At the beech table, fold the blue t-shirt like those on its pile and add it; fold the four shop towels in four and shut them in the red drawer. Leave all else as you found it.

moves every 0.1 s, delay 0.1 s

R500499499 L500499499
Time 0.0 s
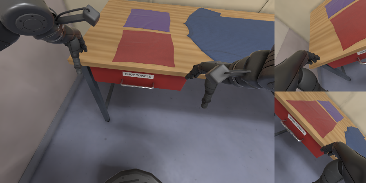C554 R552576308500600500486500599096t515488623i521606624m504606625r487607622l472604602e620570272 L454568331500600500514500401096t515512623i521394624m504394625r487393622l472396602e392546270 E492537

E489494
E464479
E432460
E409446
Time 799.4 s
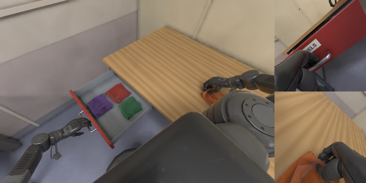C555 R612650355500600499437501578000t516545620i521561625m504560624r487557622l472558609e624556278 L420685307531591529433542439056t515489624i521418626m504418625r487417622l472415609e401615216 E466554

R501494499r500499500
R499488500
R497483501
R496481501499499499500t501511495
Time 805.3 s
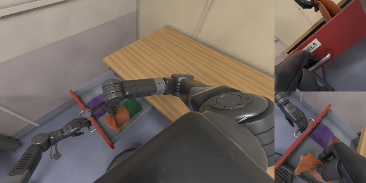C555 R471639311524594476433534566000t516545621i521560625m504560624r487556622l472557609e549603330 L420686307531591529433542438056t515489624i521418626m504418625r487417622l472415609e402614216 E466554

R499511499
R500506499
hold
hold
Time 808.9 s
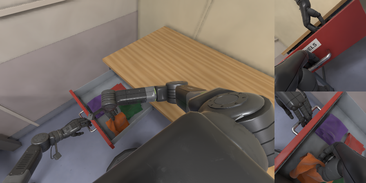C555 R465667316531590470436543563000t516545621i521560625m504560624r487556622l472557609e545608325 L420686307531591529434542438056t515489624i521418626m504418625r487417622l472415609e402614216 E466554

R490516511
R490515511499500499500
R490515511499501499500
R490515511
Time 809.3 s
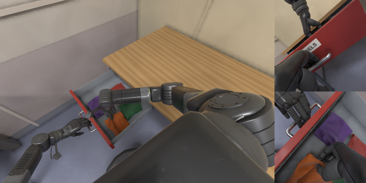C555 R461674320533589468437546562000t516545621i521560625m504560624r487556622l472557609e540609324 L420686307531591529434542438056t515489624i521418626m504418625r487417622l472415609e402614216 E466554

R491513510500500500500
R492511509
R493509507
R495507505
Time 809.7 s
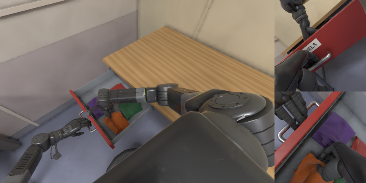C555 R457679324534588467438547562000t516545621i521560625m504560624r487556622l472557609e535610323 L420686307531591529434542438056t515489624i521418626m504418625r487417622l472415609e402614216 E466554

R496504503
R498502502
hold
hold
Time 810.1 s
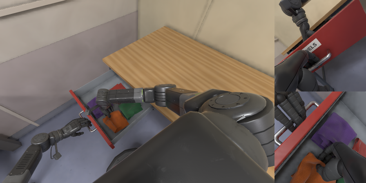C555 R456681326534588467437547562000t516545621i521560625m504560624r487556622l472557609e532610322 L420686307531591529434542438056t515489624i521418626m504418625r487417622l472415609e402614216 E466554

hold
Ll501500500
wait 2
R501498499
R501496499 Ll499500500
R502492498
R503487497
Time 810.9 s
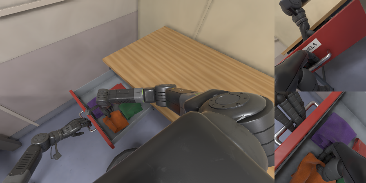C555 R456681326534588467437547562000t516545621i521560625m504560624r487556622l472557609e533610322 L420686307531591529434542438056t515489624i521418626m504418625r487417622l473415609e402614216 E466554

R505482495e506494507
R506479494
R507477493
R508476492
